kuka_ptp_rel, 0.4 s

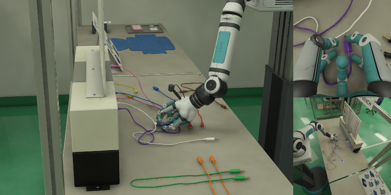R joints -54 96 56 -80 47 -75, 576 404 18, 71 -25 -66, -70 -38 -61, 36, tips 0 -25 147, 30 -11 150, 14 28 139, 13 -17 93, -19 -5 146. Torso joints 970. Base. Camera 844 1965 716, -12 -93 -35, -99 13 0

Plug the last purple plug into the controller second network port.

PTP_REL {A1 0.51, A2 0.56, A3 -0.83, A4 -0.16, A5 -0.19, A6 -0.43}
GRIP(42.2)
SET_middle({middle_x 6.7, middle_y -1.0, middle_z 2.1})
SET_little({little_x 0.9, little_y -1.7, little_z 0.0})
